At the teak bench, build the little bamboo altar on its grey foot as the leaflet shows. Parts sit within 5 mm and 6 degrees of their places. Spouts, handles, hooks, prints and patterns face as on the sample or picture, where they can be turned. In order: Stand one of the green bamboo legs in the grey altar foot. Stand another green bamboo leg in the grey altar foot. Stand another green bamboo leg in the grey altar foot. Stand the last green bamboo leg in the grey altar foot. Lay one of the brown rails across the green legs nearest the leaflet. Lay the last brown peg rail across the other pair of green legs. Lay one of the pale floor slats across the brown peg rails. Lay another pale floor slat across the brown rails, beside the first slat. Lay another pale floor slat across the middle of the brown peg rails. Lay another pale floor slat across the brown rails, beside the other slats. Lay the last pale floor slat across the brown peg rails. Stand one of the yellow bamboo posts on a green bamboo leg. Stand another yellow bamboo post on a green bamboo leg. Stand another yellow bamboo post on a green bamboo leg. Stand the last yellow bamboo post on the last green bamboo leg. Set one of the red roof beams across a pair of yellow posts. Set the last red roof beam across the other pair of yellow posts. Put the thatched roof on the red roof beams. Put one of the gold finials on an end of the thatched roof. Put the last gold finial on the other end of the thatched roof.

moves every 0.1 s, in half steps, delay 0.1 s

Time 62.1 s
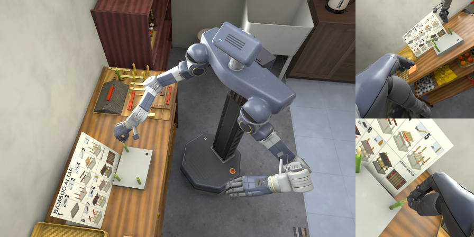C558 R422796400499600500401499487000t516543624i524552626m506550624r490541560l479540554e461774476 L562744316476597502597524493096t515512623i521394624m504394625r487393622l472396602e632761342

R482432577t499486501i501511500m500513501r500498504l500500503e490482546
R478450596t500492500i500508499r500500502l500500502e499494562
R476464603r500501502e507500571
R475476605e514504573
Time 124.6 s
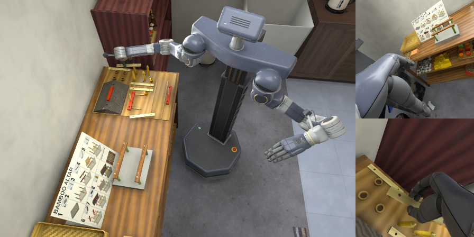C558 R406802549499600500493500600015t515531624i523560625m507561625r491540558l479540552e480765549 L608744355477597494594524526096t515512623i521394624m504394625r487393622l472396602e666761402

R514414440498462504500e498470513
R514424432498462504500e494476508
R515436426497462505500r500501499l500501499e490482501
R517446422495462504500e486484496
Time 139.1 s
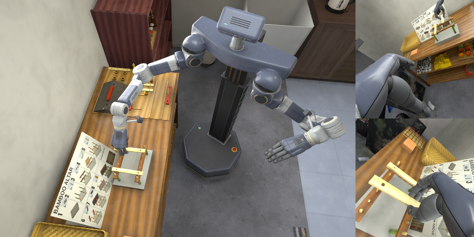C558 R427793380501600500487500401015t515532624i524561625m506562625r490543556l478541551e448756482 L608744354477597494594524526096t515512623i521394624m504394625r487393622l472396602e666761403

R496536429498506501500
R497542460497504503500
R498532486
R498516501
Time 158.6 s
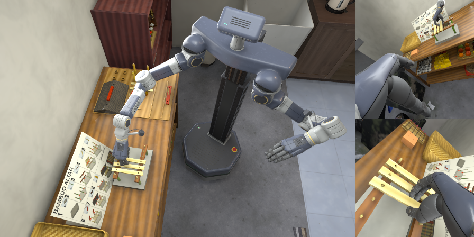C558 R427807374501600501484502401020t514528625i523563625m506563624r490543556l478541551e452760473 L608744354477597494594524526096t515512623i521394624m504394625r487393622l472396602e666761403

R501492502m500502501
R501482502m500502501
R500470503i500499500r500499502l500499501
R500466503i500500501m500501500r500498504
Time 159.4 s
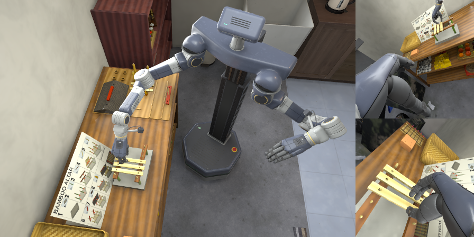C558 R427799374501600502484502401022t514528625i523565626m506565625r490540561l479539555e451757473 L608744354477597494594524526096t515512623i521394624m504394625r487393622l472396602e666761403

Rr500500502
Rr500500502l500500502
Rr500500502 B501501497
Rl500500502 B505505487
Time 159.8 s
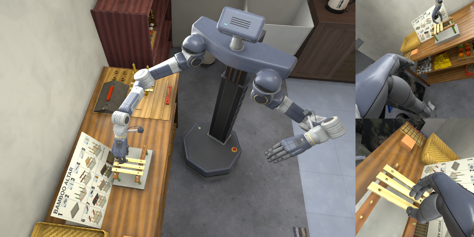C558 R427799374501600502484502401022t514528625i523565625m506565625r490541565l478539558e451757473 L608744354477597494594524526096t515512623i521394624m504394625r487393622l472396602e666761403

B511510473
B517516459
Rl501500501 B522520447
B526523438
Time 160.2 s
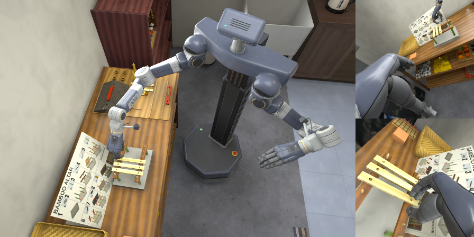C558 R419799381501600501474502403022t514528625i523565625m506565625r490541566l478539559e451757476 L597744345476597496596524517096t515512623i521394624m504394625r487393622l472396602e661761390

B529525431
B530526428
B530526427
B529525430
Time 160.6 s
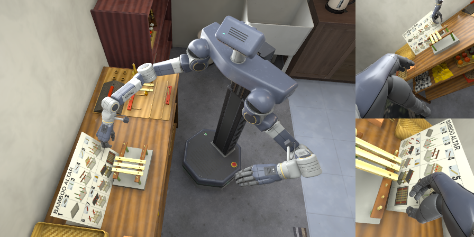C558 R402799398502600501455502411022t514528625i523565625m506565625r490541566l479539560e454757485 L569744325476597501597524497096t515512623i521394624m504394625r487393622l472396602e642761358

B527524436
B523521444
B518516455
B513511468
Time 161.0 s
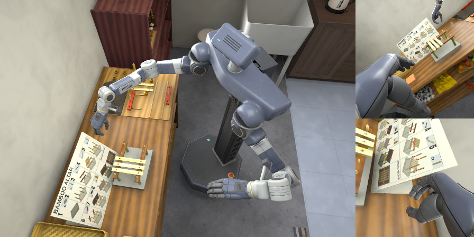C558 R391799416502600501439502421022t514528625i523565625m506565625r490541566l479539560e458757492 L541745313477597506595524479096t515512623i521394624m504394625r487393622l472396602e618761331

B507507482
hold
hold
hold
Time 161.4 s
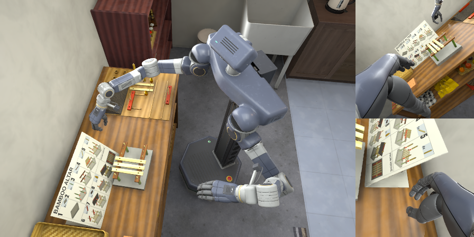C558 R389799421502600501435502424022t514528625i523565625m506565625r490541566l479539560e460757495 L534744312477597506594524474096t515512623i521394624m504394625r487393622l472396602e609761324

hold
hold
hold
hold
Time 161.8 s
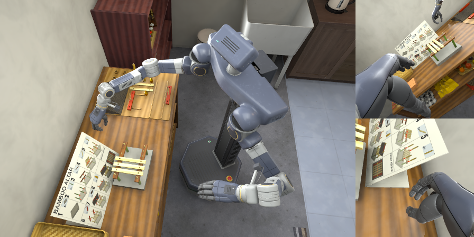C558 R389799421502600501435502424022t514528625i523565625m506565625r490541566l479539560e460757495 L534744312477597507594524474096t515512623i521394624m504394625r487393622l472396602e609761324

hold
hold
hold
R501490502
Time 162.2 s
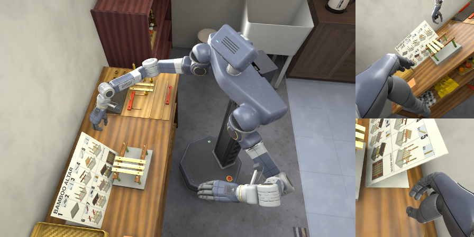C558 R389799421502600501435502424022t514528625i523565625m506565625r490541566l479539560e460757495 L534744312477597506594524474096t515512623i521394624m504394625r487393622l472396602e609761324

R501476504t501498500i500502500m500502500
R509454519500496500500
R516438539500494500500
R528450568498490501500t500499500
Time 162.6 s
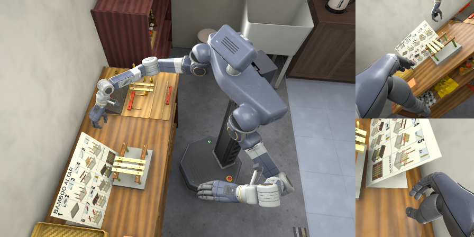C558 R390792423502600501437502423025t515527625i523567625m506567625r490541566l479539560e460755496 L534744312477597507594524474096t515512623i521394624m504394625r487393622l472396602e609761324

R536474593498488501500e529510576
R540496603500486500500e537514579
R540508603499484498500
R540516603499484498500
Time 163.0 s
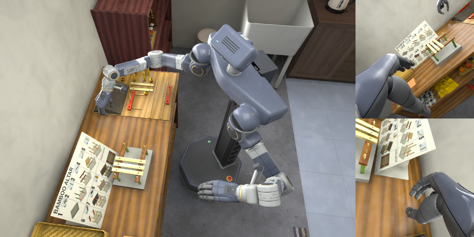C558 R398788442501600501444501417026t515526625i523567625m506567625r490541566l479539560e466756511 L534744312477597506594524474096t515512623i521394624m504394625r487393622l472396602e609761324

R541520602500484500500
R540524600502484499500
R540526600502484499500e554522546
R539528599500482500500e554518543
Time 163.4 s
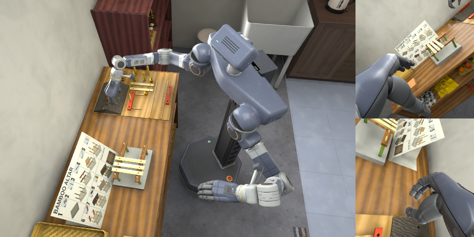C558 R407792464501600501454501411026t515526625i523567625m506567625r490541566l479539560e478763524 L534744312477597507594524474096t515512623i521394624m504394625r487393622l472396602e609761324

R539532599499482498500e553520536
R539536596499482498500e552520529
R538538595500484500500e548518524
R538542595500484500500e545514521
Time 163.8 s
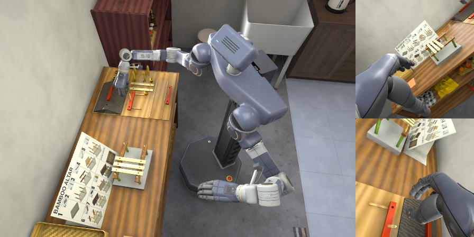C558 R416800485500600500467500406026t515526625i523567625m506567625r490541566l479539560e491768532 L534744312477597506594524474096t515512623i521394624m504394625r487393622l472396602e609761324

R538544595500484500500
R536548593500484500500
R535552589500484500500
R534558584502486499500
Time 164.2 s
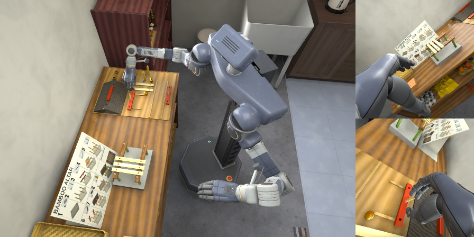C558 R425810505500600499478499402026t515526625i523567625m506567625r490541566l479539560e501771535 L534744312477597506594524474096t515512623i521394624m504394625r487393622l472396602e609761324

R530564577502486499500
R524568558500488500500e511506501
R517562541501492502500e504506499
R508542522501496502500
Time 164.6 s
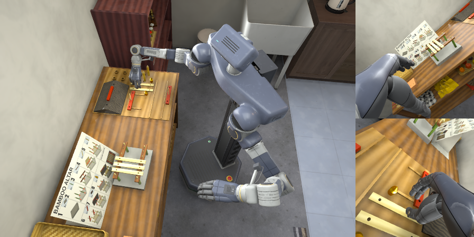C558 R431824519500600499487499401026t515526625i523567625m506567625r490541566l479539560e505773536 L534744312477597506594524474096t515512623i521394624m504394625r487393622l472396602e609761323

R504522507
R503508500
hold
R500498500500498500500
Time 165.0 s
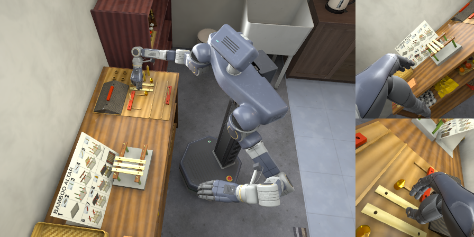C558 R432829521500600500488500401026t515526625i523567625m506567625r490541566l479539560e506774535 L534744312477597506594524474096t515512623i521394624m504394625r487393622l472396602e609761323

hold
hold
R503504500
R503512500500502500500
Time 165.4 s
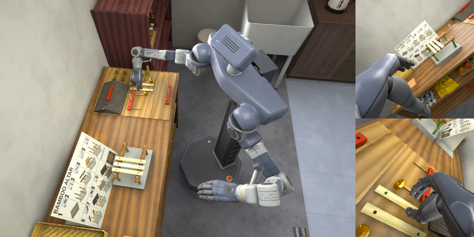C558 R432829521500600500489500401026t515526625i523567625m506567625r490541566l479539560e505774535 L534744312477597506594524474096t515512623i521394624m504394625r487393622l472396602e609761323

R501522502
R501526502
R500526500
R502524499
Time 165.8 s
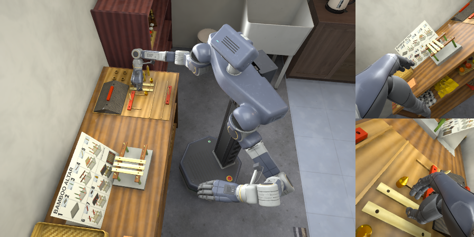C558 R432834521500600500488500401026t515526625i523567625m506567625r490541566l479539560e505776534 L534744312477597506594524474096t515512623i521394624m504394625r487393622l472396602e609761323

R503518500
R501510502t500505500i500497500m500496500
R501504502t500506500i500496500m500495500
Rm500495500
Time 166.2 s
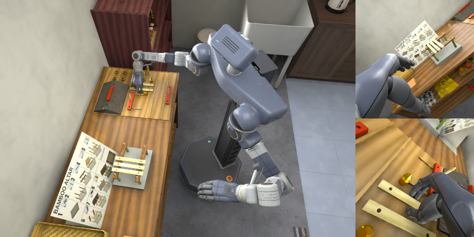C558 R432837521500600500488500401023t515528625i523566625m506565625r490541566l479539560e504777533 L534744312477597506594524474096t515512623i521394624m504394625r487393622l472396602e609761323

Rt500506500i500496500m500495500
R502502499t500501500i500496501m500499500
Rt500501499i500496500
Rt500508498i500499500m500497499
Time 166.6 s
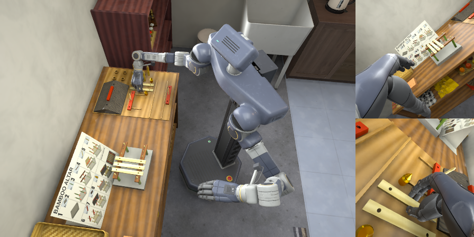C558 R432837521500600500488500401018t515529625i524562626m506562626r490541566l479539560e504777533 L534744312477597506594524474096t515512623i521394624m504394625r487393622l472396602e609761323

Rt501516496i499497498m499493498r500500498l500500498
R501502502500500500500t502522493i499494497m499491496r500500497
Rt502521493i499492497m499490496l501500497
R501494502i499491497r500500497
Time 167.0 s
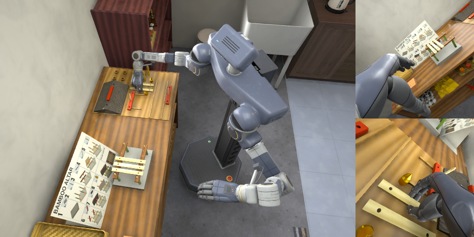C558 R432837521500600500488500401015t515532625i524562625m506562626r490541564l479539558e504777533 L534744312477597506594524474096t515512623i521394624m504394625r487393622l472396602e609761323

R502478499r500500497l501500498
R502448493l500500498e508484515
R502422485m500489495r500500497l500500498e510478521
R504410465
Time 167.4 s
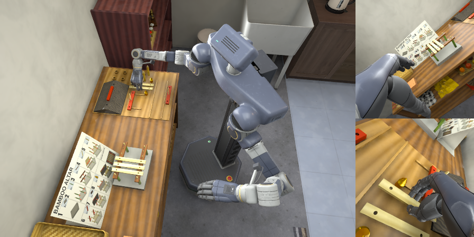C558 R432830520500600500488500401015t515532624i524562625m506562626r490540561l479539555e505775534 L534744312477597506594524474096t515512623i521394624m504394625r487393622l472396602e609761323

R505412442r500500497l500500498
R505424424
R504434414499500498500
R506442407r499501498l500501498e486496496
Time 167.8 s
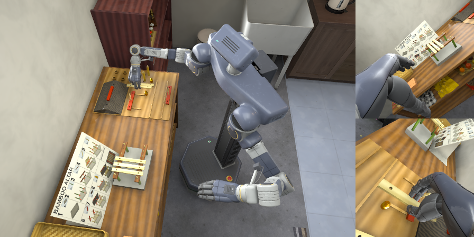C558 R432812507500600500488500401015t515532624i524562625m507562626r491540558l479540553e506773536 L534744312477597506594524474096t515512623i521394624m504394625r487393622l472396602e609761323

R506450404e479494494
R507456401e474498488
R507462398497502500500r500502499l500501499e467498484
R505466397e463496482
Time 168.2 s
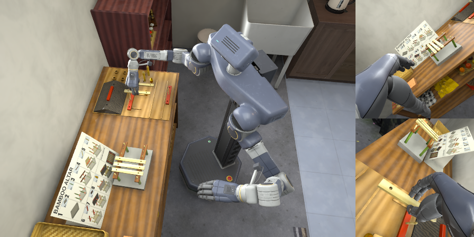C558 R432802485501600500488500401015t515532624i524562625m507562626r490541556l478541551e501772535 L534744312477597506594524474096t515512623i521394624m504394625r487393622l472396602e609761323

R507470396e456494477
R507472396499500498500
R507474396
R506478394
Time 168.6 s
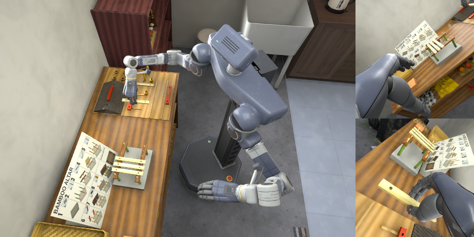C558 R432795462502600499488499401015t515532624i524562625m507562626r490543556l478541551e492771530 L534744312477597506594524474096t515512623i521394624m504394625r487393622l472396602e609761323

R506480394e446486460
R506484394497500500500e448484455
R507486393e447486448
R506490394e449486441
